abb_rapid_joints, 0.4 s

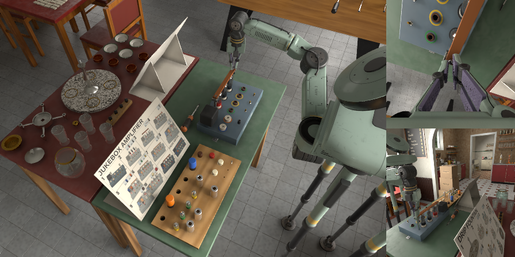R joints 78 113 -88 75 112 -97 67, 686 -355 163, 0 0 -100, 93 37 0, 8. Torso joints 620. Base. Camera 303 780 1189, 29 -53 -79, -89 -46 -2
MoveAbsJ [77.7,113.4,-88.1,74.7,112.0,-97.5,67.1], vmax, fine, tool0;
g_MoveTo 7.5;
Set_torso [620.2];
Set_base [0.0,0.0,0.0];

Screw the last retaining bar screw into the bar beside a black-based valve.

MoveAbsJ [79.3,113.7,-87.8,76.8,112.6,-96.8,121.9], vmax, fine, tool0;
g_MoveTo 0.0;
Set_base [0.1,0.0,0.0];
